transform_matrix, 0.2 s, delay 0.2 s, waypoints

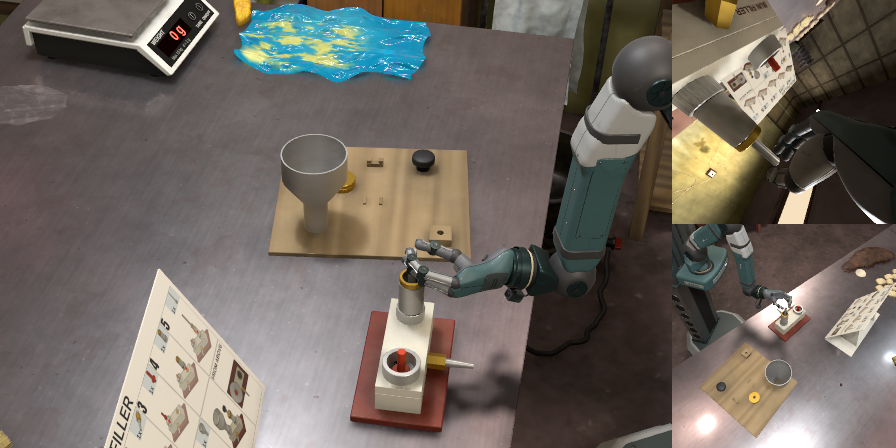R 582 -151 208, 63 -76 19, 75 65 12, 21, tips 15 29 124, 24 65 125, 7 65 125. Base. Camera 1096 990 1334, -24 -72 -65, -94 33 -1
matrix: 0.219 0.748 0.626 0.582 -0.068 0.652 -0.755 -0.151 -0.973 0.123 0.194 0.208; gripper: 0.021; thumb: 0.015 0.029 0.124; index: 0.024 0.065 0.125; middle: 0.007 0.065 0.125
base: 0.000 0.000 0.000

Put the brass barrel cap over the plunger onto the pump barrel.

matrix: 0.219 0.746 0.630 0.582 -0.062 0.654 -0.754 -0.150 -0.974 0.126 0.189 0.216; gripper: 0.022; middle: 0.007 0.066 0.125
